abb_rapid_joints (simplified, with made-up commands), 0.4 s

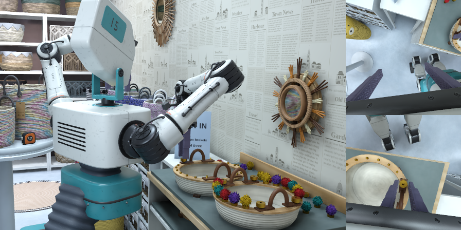R joints 131 19 -113 103 -53 77 95, 389 -49 917, 0 0 -100, 41 91 0, 31. L joints -3 143 36 87 -33 110 -151, 327 296 1156, 0 0 -100, 0 -100 0, 128. Torso joints 216. Base. Camera -646 -1027 1274, 70 70 -14, 71 -70 2
T_ROB_R: MoveAbsJ [131.0,18.9,-112.5,102.6,-52.7,76.8,95.4], v10, fine, tool0;
T_ROB_R: g_MoveTo 30.8;
T_ROB_L: MoveAbsJ [-3.0,143.1,36.3,87.5,-33.2,110.3,-151.5], v10, fine, tool0;
T_ROB_L: g_MoveTo 128.0;
Set_torso [216.4];
Set_base [0.0,0.0,0.0];

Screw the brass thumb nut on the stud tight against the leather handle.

T_ROB_R: MoveAbsJ [124.4,21.2,-103.3,102.1,-58.7,84.0,47.3], v100, fine, tool0;
T_ROB_L: MoveAbsJ [-3.0,143.1,36.3,87.6,-33.2,110.3,-151.5], v10, fine, tool0;
